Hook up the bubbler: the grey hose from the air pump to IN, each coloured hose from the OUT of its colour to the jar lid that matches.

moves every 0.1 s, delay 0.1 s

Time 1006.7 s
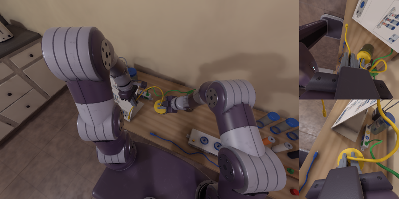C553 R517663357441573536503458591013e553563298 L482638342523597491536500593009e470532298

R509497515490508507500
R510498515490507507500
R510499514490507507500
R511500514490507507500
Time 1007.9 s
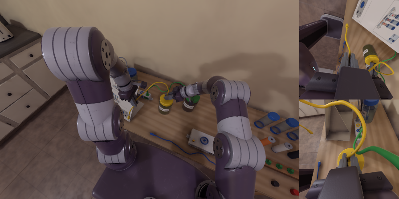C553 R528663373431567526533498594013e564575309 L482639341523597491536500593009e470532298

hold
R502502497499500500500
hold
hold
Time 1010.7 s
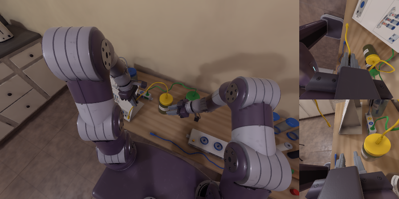C553 R529661345430567525534500594031e565561298 L482638342523597491536500593009e470532298

R463507476500498505500
R458512479500498505500
R457517488500497506500
R457521497500497506500
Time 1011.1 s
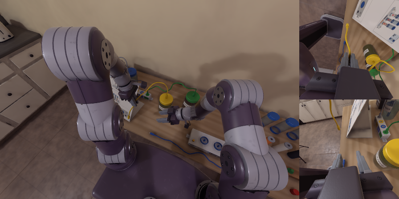C553 R513665336425562523531503595044e558564299 L482638342523597491536500593009e470532298

R456522503500498505500
R456520504500498505500
R460514502501498504500
R465509499501499503500
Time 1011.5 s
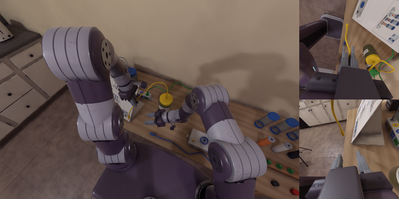C553 R494674338420556519527506596044e546575304 L482639342523597491536500593009e470532298

R471505498500499503500
R478503498
R488500499
R496499498500500501500
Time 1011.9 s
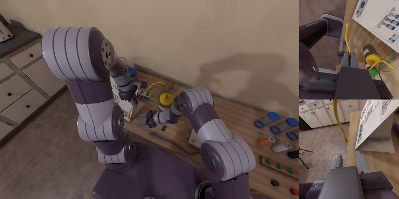C553 R482676338418554518525506597044e538580305 L482638342523597491536500593009e471532298

R500499499
hold
R499498500501500500496
R486494504
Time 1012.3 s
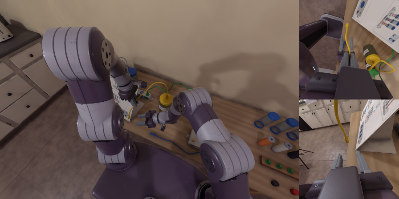C553 R482677337417553518525506597044e537581305 L482638342523597491536500593009e471532298

R473491507500500501488
R471492506
R476495504
R483497503
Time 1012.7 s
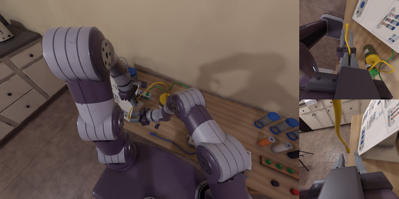C553 R472674340417553518525507597032e532581304 L482639342523597491536500593009e471532298

R489498502
R495498500
R499499499501500500497
hold
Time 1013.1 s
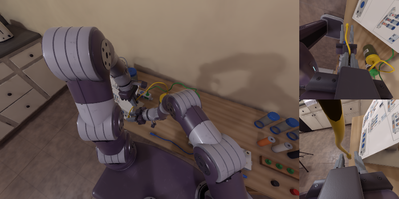C553 R467673342417552518525506597032e528581303 L482638342523597491536500593009e471532298

hold
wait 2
R497499500
R495499500500500500471
R497499500
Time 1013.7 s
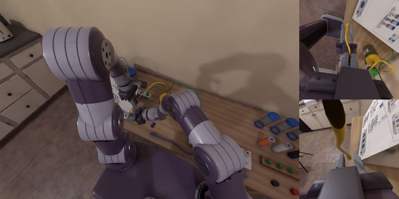C553 R466673342417552518525506597024e528582303 L482638342523597491536500593009e471532298

hold
hold
hold
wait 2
L500499498500500500535
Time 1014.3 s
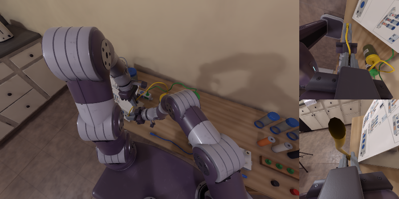C553 R466673342417552518525506597013e527582303 L482638342523597491536500593009e471532298

hold
hold
hold
L499498500
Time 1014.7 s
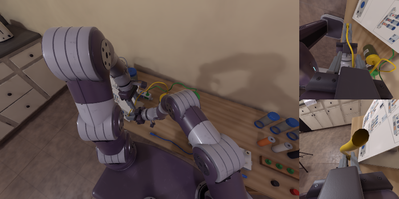C553 R466673342417552518525506597013e527582303 L482639342523597491536500593044e471532298

L489497504501498500500
L477495509501494499500
L466493513500490499500
R500497499500501500500 L460492516500487499500
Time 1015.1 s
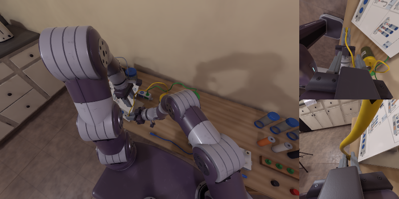C553 R466673342417552518525506597013e527582303 L475637345524597493530499595044e469532299

R503490499500503499500 L463492516500485499500
R506482498500504497500 L470492513500483499500
R509472498499506496500 L475492510500482500500
R511465499499508495500 L479493509500481500500
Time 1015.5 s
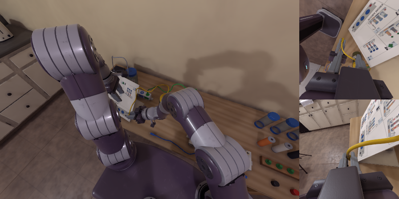C553 R468668342419555522530506595013e528577301 L461634352528596499507499600044e464533301

R512459500499510494500 L481493509500481499500
R513454502499511493500 L482493509500482499500
R514452505499512493500 L483493508500482499500
R514452507499512493500 L484493508501482499500
